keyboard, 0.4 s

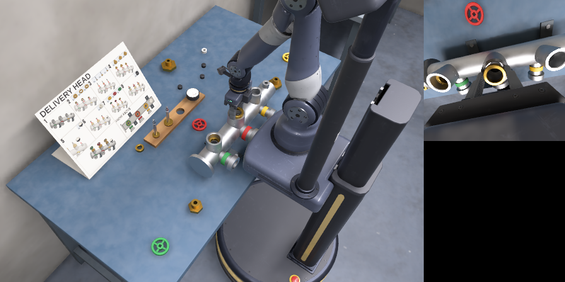R 106 1068 900, 0 100 -1, 51 0 86, 47. Base. Camera 2026, 1 81 58, 100 -2 0

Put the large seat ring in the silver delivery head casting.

> a1 r2 x9
